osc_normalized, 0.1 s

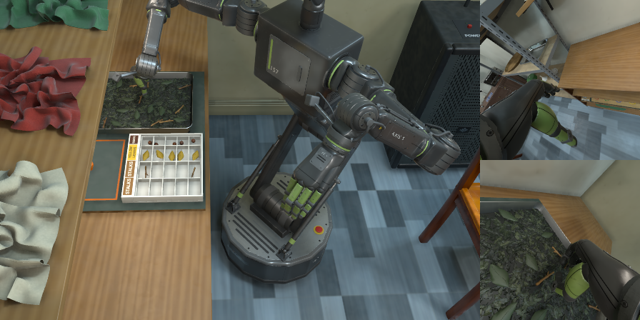R 342 -464 57, -6 -2 -100, -31 -95 3, 7, tips 17 31 106, 18 63 108, 6 43 74, -10 40 66, -22 39 60. L 462 374 385, 0 0 -100, -100 0 0, 96, tips 15 12 123, 21 -106 124, 4 -106 125, -13 -107 122, -28 -104 102. Base. Camera 1019 697 1231, -47 -44 -77, -72 69 5

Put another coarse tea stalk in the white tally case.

[-0.043, -0.062, -0.014, -0.005, -0.029, -0.060, 0.86, 0.000, 0.000, 0.000, 0.000, 0.000, 0.000, 0.000, 0.000, 0.000, 0.000, 0.000, 0.000, 0.000, 0.000, 0.000, 0.000, 0.000, 0.000, 0.000, 0.000, 0.000, -1.00, 0.000, 0.000, 0.000, 0.000, 0.000, 0.000, 0.000, 0.000, 0.000, 0.000, 0.000, 0.000, 0.000, 0.000, 0.000, 0.000, 0.000, 0.000]
